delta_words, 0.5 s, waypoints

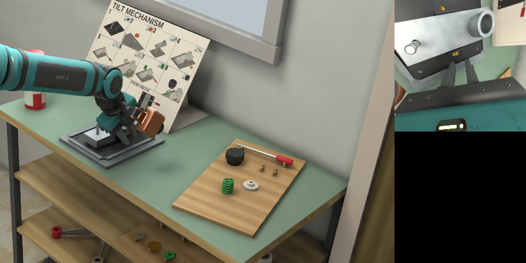R -100 912 1567, 31 88 35, 58 -47 67, 23. Camera 962, 5 49 87, 100 -10 0

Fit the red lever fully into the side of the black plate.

R right 205 up 22 near 22 tipaway 2 ccw 7 tipright 1
